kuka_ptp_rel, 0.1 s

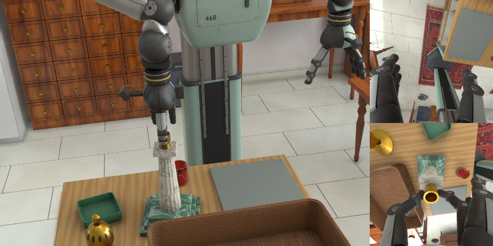R joints 123 44 -125 100 -75 21 -26, 540 -296 255, -1 0 -100, -98 20 1, 22, tips 0 -21 144, 23 85 142, 0 19 146, -23 82 143. L joints 136 41 -125 125 -69 26 -102, 438 208 299, 0 0 -100, 0 -100 0, 126, tips 0 76 145, 23 -74 147, 0 -74 147, -23 -74 147. Torso joints 790. Base. Camera 1589 -451 849, -87 17 -47, 23 97 -6

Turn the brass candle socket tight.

R: PTP_REL {A1 -0.20, A2 0.31, A3 0.23, A4 0.12, A5 0.12, A6 -0.14, A7 11.14}
R: GRIP(7.2)
L: PTP_REL {A1 -0.09, A2 0.02, A3 -0.04, A4 0.04, A5 0.06, A6 -0.13, A7 0.02}
SET_torso({t1 0.8})
